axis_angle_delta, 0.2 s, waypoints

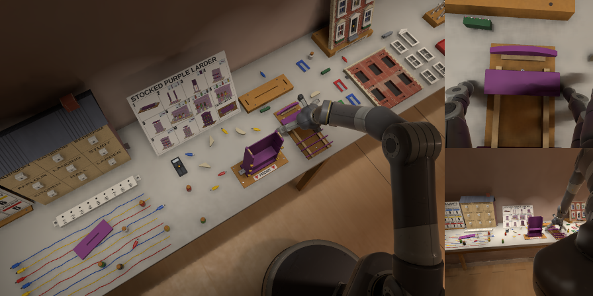R 562 -506 30, 37 -20 -91, -45 -89 1, 150, tips 0 -88 176, 30 122 159, 0 85 178, -30 124 157. Base. Camera 483 228 1300, 21 -33 -92, -84 -54 0

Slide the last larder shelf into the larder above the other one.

position: 0.1 0.0 0.1; gripper: 12.5; thumb: 0.0 1.3 0.0; index: 0.0 0.3 -0.2; middle: 0.0 -1.4 0.0; ring: 0.0 0.0 0.0
base: 0.0 0.0 0.0
